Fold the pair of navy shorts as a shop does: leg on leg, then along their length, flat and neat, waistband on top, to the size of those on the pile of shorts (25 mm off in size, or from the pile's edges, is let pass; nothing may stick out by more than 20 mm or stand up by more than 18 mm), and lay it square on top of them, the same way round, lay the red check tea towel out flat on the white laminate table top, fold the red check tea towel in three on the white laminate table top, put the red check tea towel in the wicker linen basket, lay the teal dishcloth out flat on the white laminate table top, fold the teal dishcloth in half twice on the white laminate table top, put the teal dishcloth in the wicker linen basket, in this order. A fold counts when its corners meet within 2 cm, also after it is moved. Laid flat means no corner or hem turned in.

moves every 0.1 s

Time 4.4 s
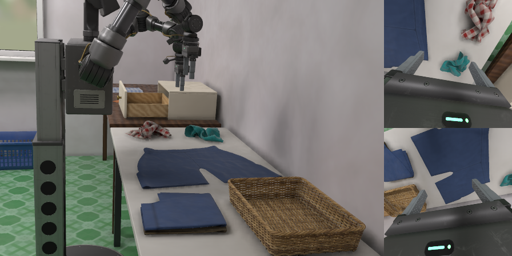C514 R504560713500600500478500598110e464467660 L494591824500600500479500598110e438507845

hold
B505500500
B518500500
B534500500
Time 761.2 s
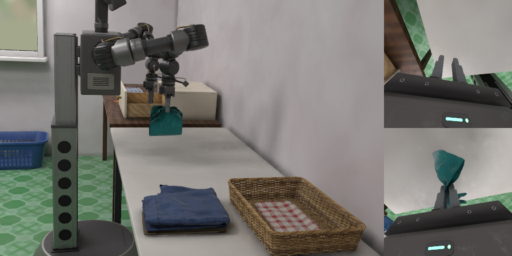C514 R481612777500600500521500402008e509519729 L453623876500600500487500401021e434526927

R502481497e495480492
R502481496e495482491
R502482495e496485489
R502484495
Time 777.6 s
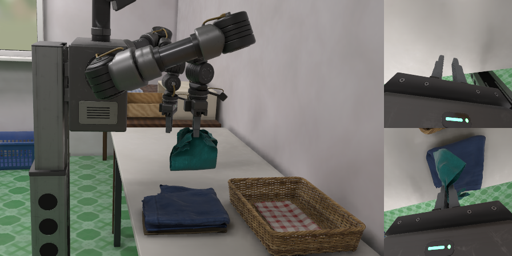C514 R513598615500600500518500402006e534508561 L486623719500600500484500401021e469527771

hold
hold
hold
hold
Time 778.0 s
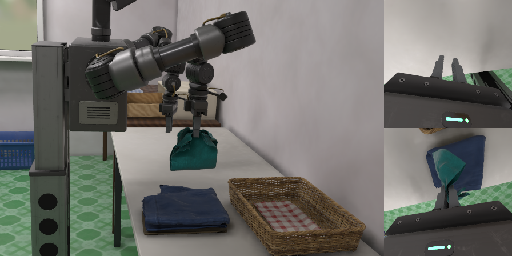C514 R513598615500600500518500402006e534508561 L486623719500600500484500401021e469527771

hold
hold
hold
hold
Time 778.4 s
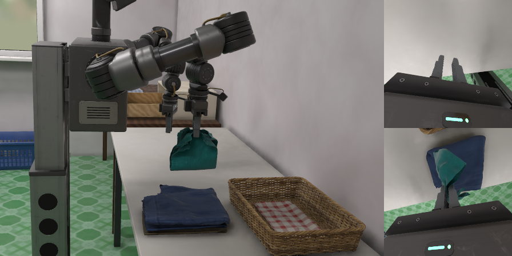C514 R513598615500600500518500402006e534508561 L487623719500600500484500401021e469527771

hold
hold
R507500501e497494500
R514500503e496490499
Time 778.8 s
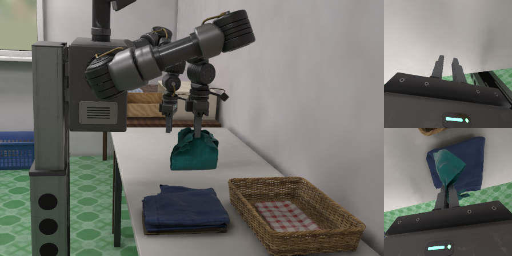C514 R515598615500600500518500402006e534507561 L486623719500600500484500401021e469527771

R518499505e497494499
R520499505500499500500e500499499
R523500505e501502498
R524500505e502504499
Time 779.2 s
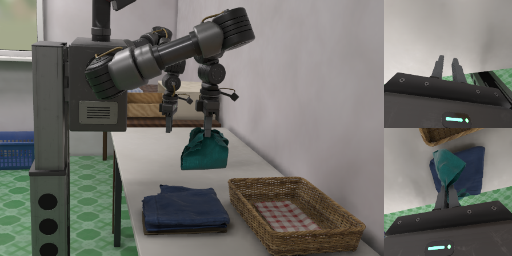C514 R523598617500600500519500402006e533506561 L487623719500600500484500401021e469527771

R525500505500499500500e501503500
R527499505e501501502
R528500506
R528500505
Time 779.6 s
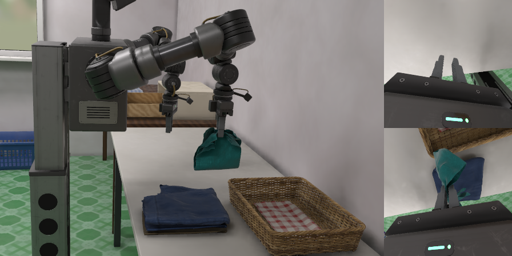C514 R536598619499600500519500402006e534507561 L486623719500600500484500401021e469527771

R530500505500499499500
R531500506
R531500506
R530499506501499500500
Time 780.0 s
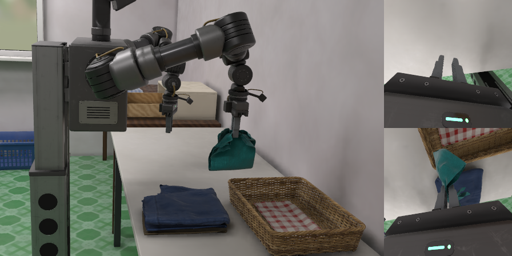C514 R547598621500600500520500402006e534508565 L487623719500600500484500401021e469527771

R531500505
R531501505
R532503505
R532506505501499500500
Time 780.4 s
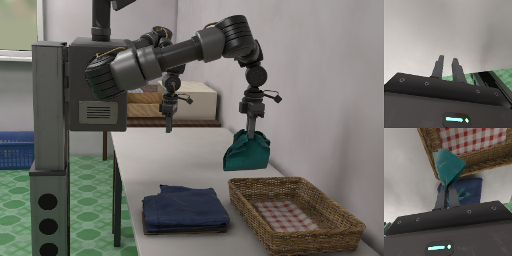C514 R561598623499600500521500402006e535511570 L487623719500600500484500401021e469527771

R534511504502499500500
R534516503
R533520502501500499500
R531521502502500499500
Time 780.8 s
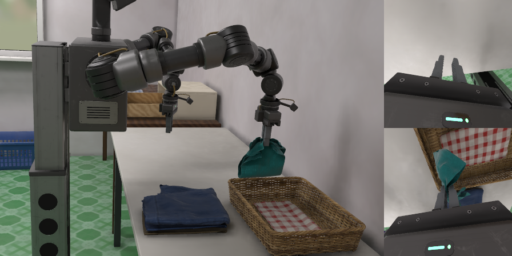C514 R575605624499600502522502402006e536518577 L487623719500600500484500401021e469527771

R527522500502500500500
R523521499
R514514500
R505505500
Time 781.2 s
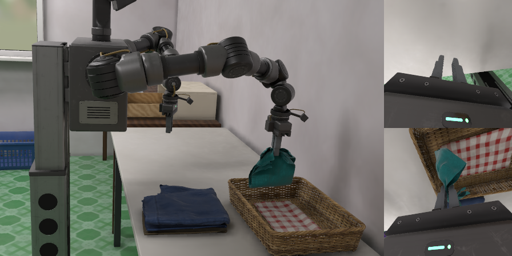C514 R585613624499600504522504402006e537527584 L487623719500600500484500401021e469527771

hold
hold
hold
R505509499502500500500
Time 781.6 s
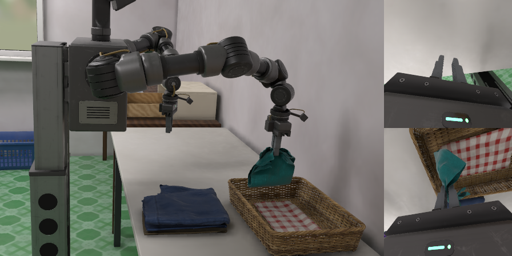C514 R585613624499600504522504402006e537526584 L486623719500600500484500401021e469527771

R510518498503500500500
R511523497504500500500
R509523497504500500500
R507522495504500500500
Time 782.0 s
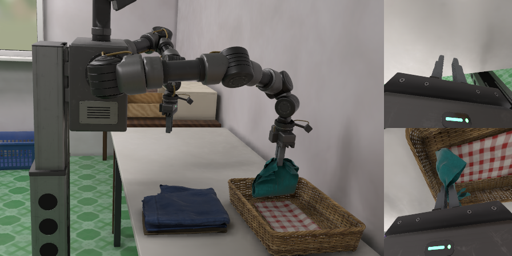C514 R589622623499600509521509403006e539534583 L487623719500600500484500401021e469527771

R506521495504500500504
R504519494505500500500
R503517492505500500500
R503515489505500500500
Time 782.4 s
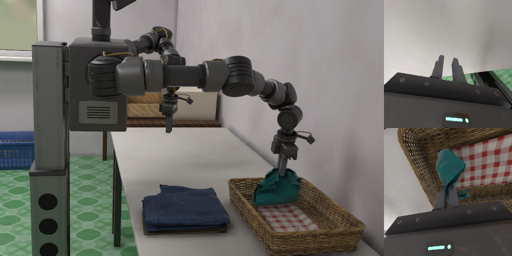C514 R591631620499599516521516404006e540540578 L487623719500600500484500401021e469527771

R502514487505500501500
R503512487506500501500
R503512487506500500500
R503512486505500500500
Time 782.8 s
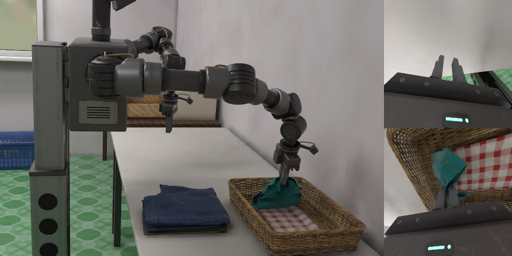C514 R592636614498597524521524405006e541544570 L487623719500600500484500401021e469527771

R503511486504500500500
R503510487504500501500
R503510489505500501500
R503510488504500501500
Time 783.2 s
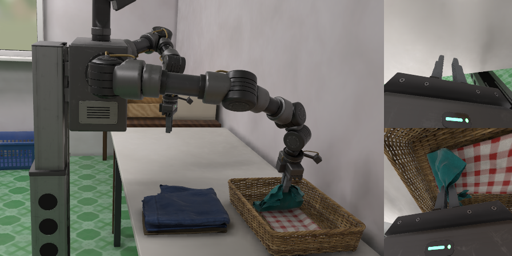C514 R594641609497595530521530407006e541549564 L486623719500600500484500401021e469527771

R502509488504500501500
R502508489504500501500
R502508490504500501500
R502508490503500501500
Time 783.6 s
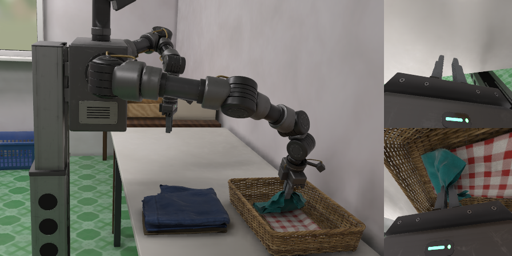C514 R595645604495593535520536409006e541552560 L486623719500600500484500401021e469527771

R502507491503500500500
R502505492503500500500
R501505492503500501500
R502505493
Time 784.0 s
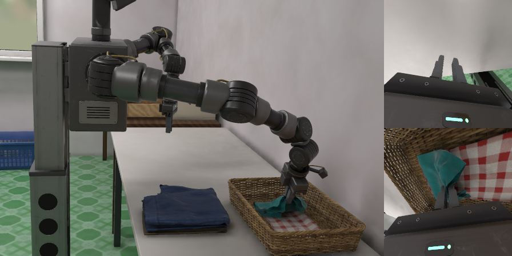C514 R595647601495592539520539410006e541555557 L487623719500600500484500401021e469527771

R502504494502500500500
R501502497
hold
hold
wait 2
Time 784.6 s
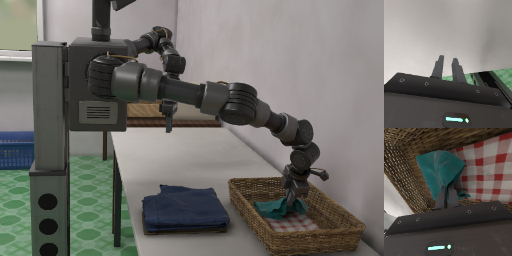C514 R596648600495591540520541411006e540557557 L486623719500600500484500401021e469527771

R500500499498500500500
R500501499495500499500
R500502499493500498500
R500502500493500498500
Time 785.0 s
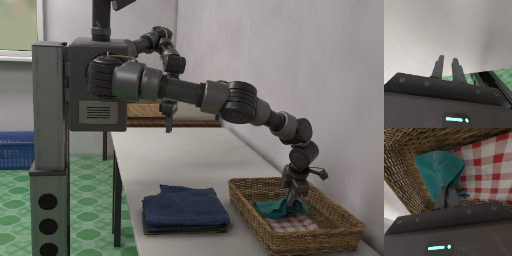C514 R596649599496594535520535409006e541556559 L487623719500600500484500401021e469527771

R500502499492500498500
R500503498491500498500
R500503498490500498500
R501503498490500498500
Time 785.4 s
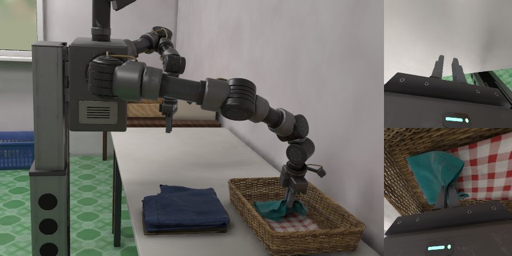C514 R596650599499597523521522405006e541554564 L487623719500600500484500401021e469527771

R501503499490500498500e498503519
R500504499490500497500
R499505499491500498500e498506518
R500504499492500498500e497507518
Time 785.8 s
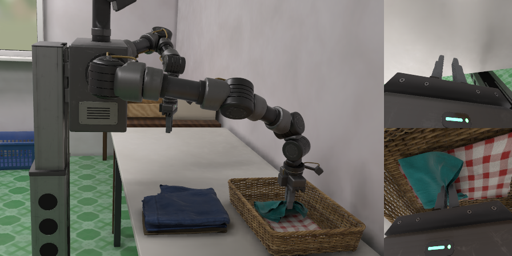C514 R596651598502600509522509403006e540556571 L487623719500600500484500401021e469527771

R500504499493500499500
R500502499494500499500
R500501500496500499500
R500500499
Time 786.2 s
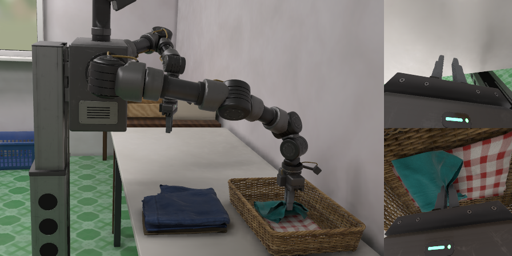C514 R596653598503600501521500402006e539558577 L487623719500600500484500401021e469527771

hold
hold
hold
R500500497500500500512
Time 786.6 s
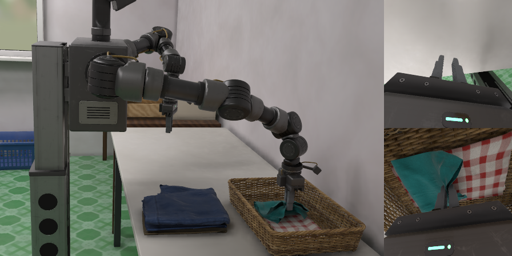C514 R596653598503600500521500402006e539558577 L487623719500600500484500401021e469527771

R501501494500500500533
R502502491
R502502489500500500537
R503502487
